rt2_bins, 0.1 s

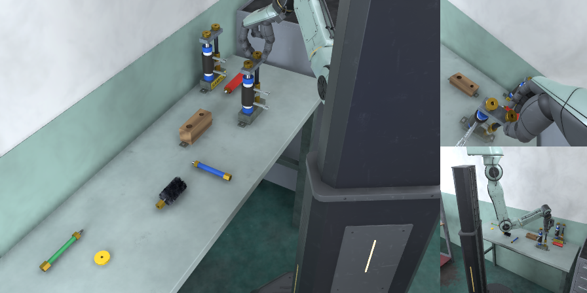R 525 180 223, 0 0 -100, 56 83 0, 31, tips 20 31 149, 30 81 149, 8 81 150, -13 49 79. Base. Camera -738 289 952, 75 1 -66, -1 -100 -3

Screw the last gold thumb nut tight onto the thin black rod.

0 128 128 128 128 128 160 196 128 131 128 128 127 128 128 126 128 128 128 128 128 128 128
